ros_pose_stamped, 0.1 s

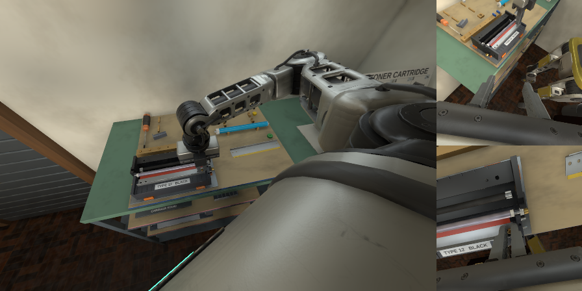R 329 -153 77, 0 0 -100, -42 -91 0, 8. L 340 236 234, 0 -71 -70, -100 0 0, 50. Base. Head -38 51. Camera 100 -46 498, 50 -38 -78, -61 -79 0
right_pose: {position: {x: 0.3291, y: -0.1530, z: 0.0767}, orientation: {x: 0.976, y: -0.217, z: -0.002, w: 0.001}}
right_gripper: {position: 0.0079}
left_pose: {position: {x: 0.3398, y: 0.2361, z: 0.2337}, orientation: {x: 0.653, y: -0.653, z: 0.273, w: 0.271}}
left_gripper: {position: 0.0502}
base: {forward: 0.0000, left: 0.0000, turn_left: 0.000}
head: {pan: -0.656, tilt: 0.894}

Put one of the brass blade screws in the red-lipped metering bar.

right_pose: {position: {x: 0.3293, y: -0.1531, z: 0.0769}, orientation: {x: 0.976, y: -0.217, z: -0.001, w: 0.000}}
right_gripper: {position: 0.0229}
left_pose: {position: {x: 0.3399, y: 0.2364, z: 0.2335}, orientation: {x: 0.653, y: -0.653, z: 0.273, w: 0.271}}
